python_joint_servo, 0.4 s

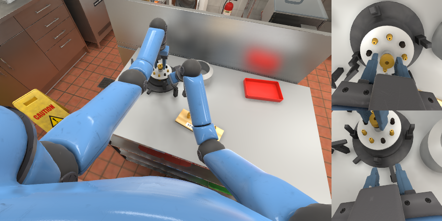R joints -26 30 93 7 -89 -10, 629 86 1025, 45 35 -82, 62 -78 0, 39. L joints -3 60 40 0 -101 3, 732 181 1012, 0 0 -100, 0 -100 0, 39. Torso joints 696. Base. Camera 97 14 1606, 50 11 -86, 21 -98 0
right.servo_j([-0.461, 0.528, 1.623, 0.118, -1.554, -0.176])
right.gripper.move(0.039)
left.servo_j([-0.052, 1.054, 0.702, 0.003, -1.755, 0.048])
left.gripper.move(0.039)
torso.move(0.696)
base.move(0.000, 0.000, 0.000)

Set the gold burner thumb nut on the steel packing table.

right.servo_j([-0.461, 0.529, 1.623, 0.118, -1.554, -0.175])
left.servo_j([-0.052, 1.057, 0.697, 0.003, -1.752, 0.418])
left.gripper.move(0.018)
